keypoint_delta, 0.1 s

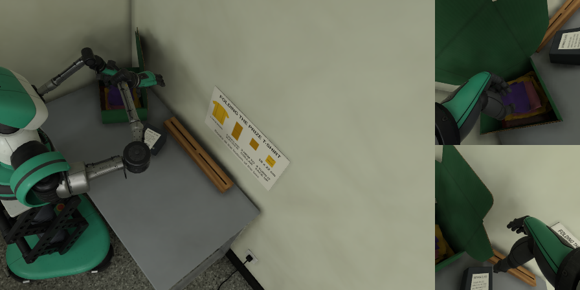R -74 1190 1048, 18 97 16, 71 -24 66, 94, tips 15 -7 124, 21 101 125, 4 102 125, -13 102 122, -28 101 104. L -255 1346 1168, -6 100 -2, -90 -6 -43, 26, tips 15 -27 124, 21 -67 126, 4 -67 125, -13 -68 122, -27 -70 109. Base. Camera 1534, 16 82 54, 98 -19 0

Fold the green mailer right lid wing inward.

R510492490505499504492503494t500509502i500495501m500498500r500494500l500496502 L487520485467490491476503489t500500500i500499500m500500500r500499500l500499500 B500500500
